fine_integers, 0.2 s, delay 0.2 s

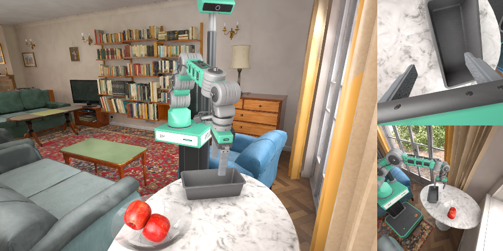R 483 377 967, -14 -9 -99, -83 -53 17, 91. Camera 1129 562 1303, -87 -41 -28, -42 91 0
48309,37695,96671,26246,-14391,-1209,9142

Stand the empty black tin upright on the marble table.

48417,37792,97536,26262,-14396,-1201,10992
